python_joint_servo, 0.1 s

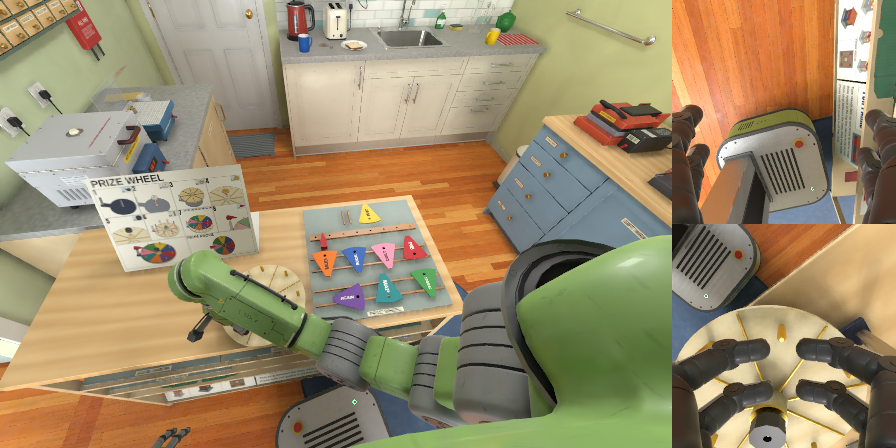R joints -47 3 45 64 125 143 126, 389 165 930, 1 1 -100, 70 72 1, 18, tips 19 -17 131, 18 17 130, -18 17 131, -18 -16 130. L joints 69 -15 -7 104 151 96 -115, 164 427 685, 0 0 -100, 95 -30 0, 126, tips 18 74 147, 18 -74 147, -18 -74 147, -18 74 147. Torso joints 770. Base. Head -20 52. Camera 102 11 1613, 58 -23 -79, -34 -94 2
right.servo_j([-0.829, 0.050, 0.782, 1.121, 2.178, 2.494, 2.199])
right.gripper.move(0.018)
right.move_thumb(0.019, -0.017, 0.131)
right.move_index(0.018, 0.017, 0.130)
right.move_middle(-0.018, 0.017, 0.131)
right.move_ring(-0.018, -0.016, 0.130)
left.servo_j([1.196, -0.257, -0.130, 1.808, 2.632, 1.673, -2.012])
left.gripper.move(0.126)
left.move_thumb(0.018, 0.074, 0.147)
left.move_index(0.018, -0.074, 0.147)
left.move_middle(-0.018, -0.074, 0.147)
left.move_ring(-0.018, 0.074, 0.147)
torso.move(0.770)
base.move(0.000, 0.000, 0.000)
head.move(-0.348, 0.910)

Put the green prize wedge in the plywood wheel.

right.servo_j([-0.827, 0.038, 0.862, 1.087, 2.109, 2.581, 2.130])
right.move_middle(-0.018, 0.016, 0.131)
